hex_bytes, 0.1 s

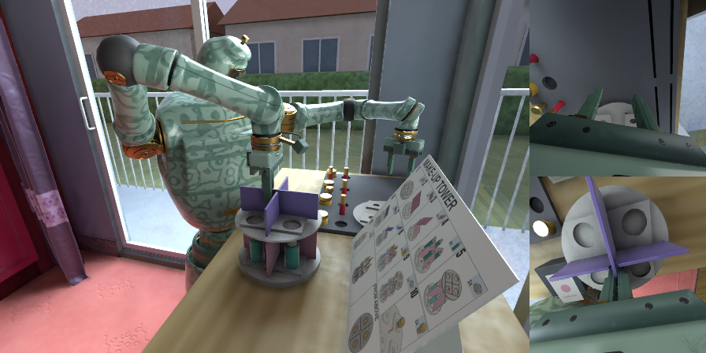R -1 292 610, 0 100 0, -31 0 -95, 4. L 451 359 899, 0 100 0, 72 0 -70, 52. Base. Camera 469, -1 37 93, 100 4 0

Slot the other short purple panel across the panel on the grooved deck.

800800800800800800FFF80080080080080080086C800800800
